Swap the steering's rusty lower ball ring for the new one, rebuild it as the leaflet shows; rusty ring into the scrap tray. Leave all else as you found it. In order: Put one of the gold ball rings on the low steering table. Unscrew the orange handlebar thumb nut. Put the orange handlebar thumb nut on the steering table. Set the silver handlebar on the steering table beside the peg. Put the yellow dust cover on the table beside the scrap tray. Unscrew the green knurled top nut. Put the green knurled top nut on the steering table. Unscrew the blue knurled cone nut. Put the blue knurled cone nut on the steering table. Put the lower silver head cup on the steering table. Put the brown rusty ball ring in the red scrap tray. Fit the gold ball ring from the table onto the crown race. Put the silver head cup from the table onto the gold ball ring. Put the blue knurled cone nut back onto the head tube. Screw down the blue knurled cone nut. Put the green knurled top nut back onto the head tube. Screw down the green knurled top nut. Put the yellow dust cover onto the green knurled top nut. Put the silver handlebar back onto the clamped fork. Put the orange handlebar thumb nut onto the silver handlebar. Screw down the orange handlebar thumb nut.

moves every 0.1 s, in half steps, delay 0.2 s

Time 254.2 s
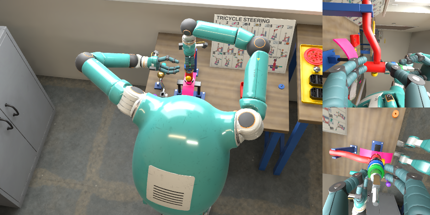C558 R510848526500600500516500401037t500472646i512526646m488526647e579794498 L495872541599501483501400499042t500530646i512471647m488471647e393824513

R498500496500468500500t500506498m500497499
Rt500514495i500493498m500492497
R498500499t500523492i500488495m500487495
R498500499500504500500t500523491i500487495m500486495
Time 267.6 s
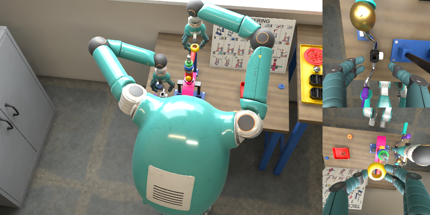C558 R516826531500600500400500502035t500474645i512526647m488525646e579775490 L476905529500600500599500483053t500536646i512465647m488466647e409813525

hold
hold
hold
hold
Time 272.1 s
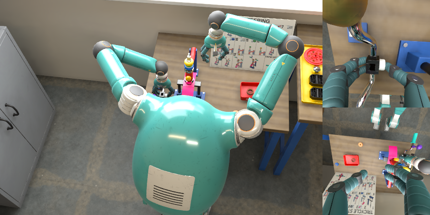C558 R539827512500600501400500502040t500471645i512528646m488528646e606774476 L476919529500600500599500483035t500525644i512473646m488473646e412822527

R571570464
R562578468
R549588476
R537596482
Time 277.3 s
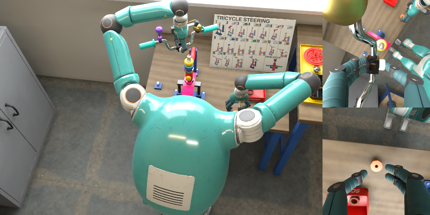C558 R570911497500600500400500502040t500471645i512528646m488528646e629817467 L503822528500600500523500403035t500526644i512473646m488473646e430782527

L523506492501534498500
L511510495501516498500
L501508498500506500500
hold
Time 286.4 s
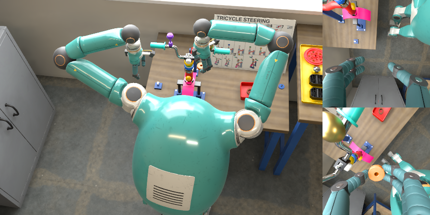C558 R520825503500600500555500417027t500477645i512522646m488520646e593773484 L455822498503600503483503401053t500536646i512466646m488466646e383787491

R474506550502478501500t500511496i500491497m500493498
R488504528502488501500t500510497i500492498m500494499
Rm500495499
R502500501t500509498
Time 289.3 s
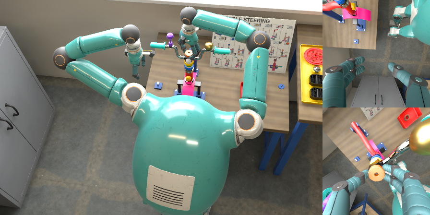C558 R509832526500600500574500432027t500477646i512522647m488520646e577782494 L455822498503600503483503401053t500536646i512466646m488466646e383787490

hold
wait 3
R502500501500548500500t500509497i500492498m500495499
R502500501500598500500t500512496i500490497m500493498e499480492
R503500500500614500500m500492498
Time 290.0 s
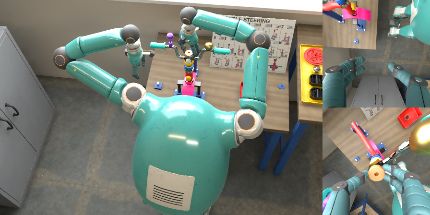C558 R509832526500600500570500429026t500478645i512522646m488520646e577782494 L455822498503600503483503401053t500536646i512466646m488466646e383787490

R503500500500614500500e498476489
R503500500500616500500t500514494i500488496m500491497
R501500498500616500500t500516494i500487496m500489497e496474488
R501500498500616500500t500517493i500486495m500488496
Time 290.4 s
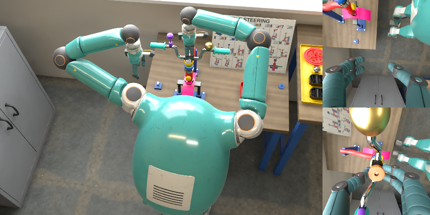C558 R510832526500600500492500400026t500478645i512522646m488520646e577777492 L455822498503600502483503401053t500536646i512466646m488466646e383787491

R501500498500616500500t500519493i500485495m500487496e493472485
R501498498500616500500t500516494i500487496m500489497
R500498497500616500500t500518493i500485495m500488496e491472484
R500500497500614500500t500519493m500487496e488468482
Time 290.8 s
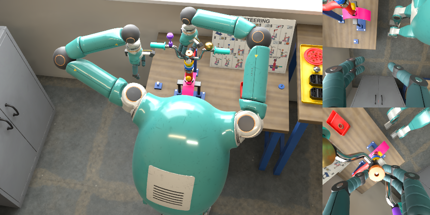C558 R510832526500600500418500443026t500478645i512521646m488520646e575772490 L455822498503600502483503401053t500536646i512466646m488466646e383787491

R500500497500614500500
R500498497500616500500e485472482
R500498497500616500500t500514495i500488497m500490497
R498498499500614500500t500505499i500496499m500497499e482472480
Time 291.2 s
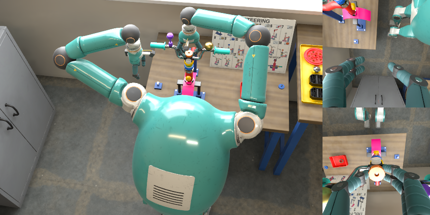C558 R510832526500600500404500526026t500478645i512521646m488520646e573766486 L455822498503600502483503401053t500536646i512466646m488466646e383787491

R498498499500606500500t500499500i500501500m500501500e490484490
R498500499500568500500t500498500i500502500m500502500
R498500499500520500500t500497500i500503500m500503500
R498500499500460500500t500497500i500503500m500503500e517528517
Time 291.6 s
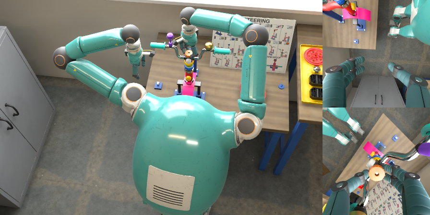C558 R510832526500600500452500588029t500476645i512523647m488522647e570761483 L455822498503600503483503401053t500536646i512466646m488466646e383787491

R500500500500410500500
R503500502500390500500
R502498501500386500500m500502500e514526515
R500500500500384500500
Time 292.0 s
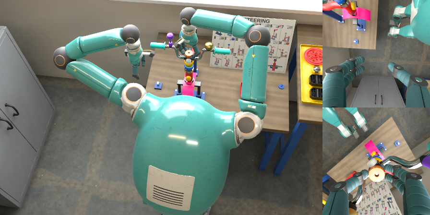C558 R510832526500600500421500562035t500473645i512526647m488525647e573766486 L455822498503600502483503401053t500536646i512466646m488466646e383787490

R499500502500384500500t500499500e507526515
R500500503500384500500
R500500500500384500500e506524512
R500500500500386500500
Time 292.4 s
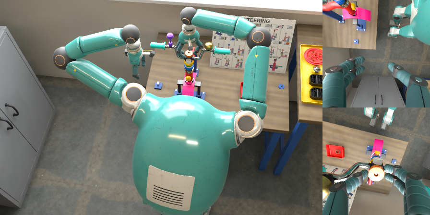C558 R510832526500600500402500479037t500473646i512526647m488527647e575772490 L455822498503600503483503401053t500536646i512466646m488466646e383787490

R500498500501386498500i500501500e503520510
R502500501501384498500e503516507
R500500500500384500500e501512506
R500500500500384500500
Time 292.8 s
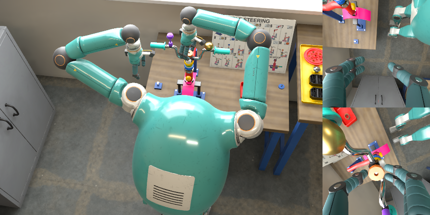C558 R510831526500600500454500411037t500472646i512527647m488527647e577777492 L455822498503600503483503401053t500536646i512466646m488466646e383787490

R500498500500384500500t500503500i500496500m500496500e501518508
R500500500498386499500t500505500i500495500m500494500
R499500502500390500500t500505500i500495500
R500502500500428500500t500502500i500499500m500499500e502512504
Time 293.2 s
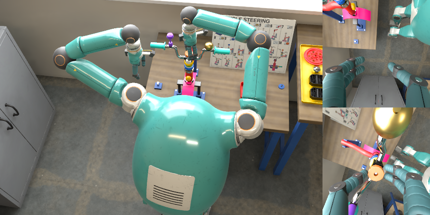C558 R510831526500600500539500408035t500473646i512525647m488525647e577781494 L455822498503600503483503401053t500536646i512466646m488466646e383787491

R501500498500478500500t500507497i500495498m500495498
R501498498500540500500t500514495i500491497m500490496
R500500500500590500500t500509497i500495498m500493498e500484493
R500498500500612500500t500510497i500496499m500492498
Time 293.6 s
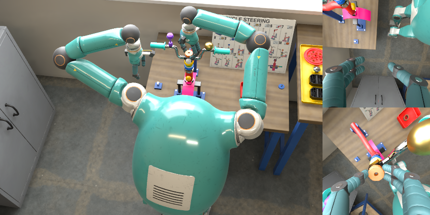C558 R510831526500600500570500428028t500476645i512520646m488522646e577784495 L455822498503600503483503401053t500536646i512466646m488466646e383787490

R500498500500616500500t500512496i500494498m500491497e498474489
R500498500500614500500i500493498m500489497
R500498500500616500500t500514495i500491497m500487496e496472488
R500498500500616500500
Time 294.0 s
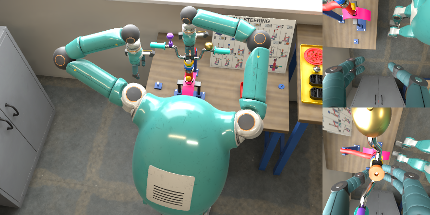C558 R510831526500600500494500400026t500478645i512520646m488522646e577780493 L455822498503600503483503401053t500536646i512466646m488466646e383787491

R500498500500616500500
R500498500500616500500e495474487
R499498502500616500500
R499498502500616500500t500515495i500490497m500486496e490472486
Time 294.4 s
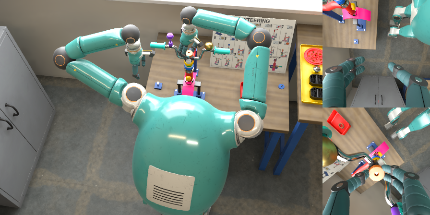C558 R510831526500600499419500441026t500478645i512520645m488522646e576775491 L455822498503600503483503401053t500536646i512466646m488466646e383787491

R500498503500616500500t500517494i500488497m500485495
R500498503500616500500t500519493i500487496m500483495e488470482
R500498503500616500500t500516494i500489497m500486496
R500498503501616498500t500506498i500496499m500495499e487470481
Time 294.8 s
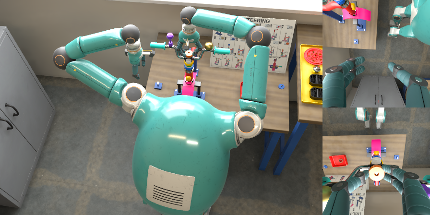C558 R510832526500600499403500524026t500478645i512520646m488522646e574769488 L455822498503600503483503401053t500536646i512466646m488466646e383787490

R500498503501610498500t500499500i500501500m500501500
R503498502500572500500t500498500i500502500m500502500
R503500502500522500500t500498500i500504500m500503500
R502500501500460500500t500498500m500503500e512522514
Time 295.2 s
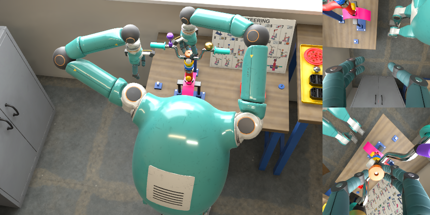C558 R510831526500600500452500588029t500476645i512520646m488523647e571763484 L455822498503600503483503401053t500536646i512466646m488466646e383787490

R500500500500410500500
R502502501500390500500
R500502500500384500500e511526515
R498500499500384500500i500501500m500501500
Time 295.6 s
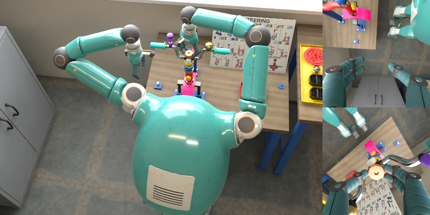C558 R510831526500600500422500562034t500474645i512524646m488526647e573767487 L455822498503600502483503401053t500536646i512466646m488466646e383787491

R498500499501384498500i500501500e509524511
R500502500500386500500t500499500i500502500
R500500500500386500500e509526511
R500500500500384500500
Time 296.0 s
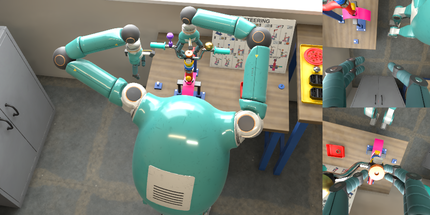C558 R510831526500600500402500479035t500473645i512525646m488526647e576773490 L455822498503600502483503401053t500536646i512466646m488466646e383787490

R500500500501384498500e506522509
R500500500501384498500e502510504
R500500500500384500500e502510504
R500502500498384499500
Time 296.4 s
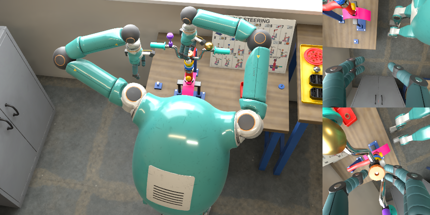C558 R510831526500600500454500411037t500473645i512526646m488527647e577778493 L455822498503600503483503401053t500536646i512466646m488466646e383787490

R500500500500386500500t500503500i500498501m500496500e500522510
R500500500500384500500t500505500i500496501m500494500
R500500500500390500500t500505500i500496500e500518507
R498502499500428500500t500501500i500499500m500499500
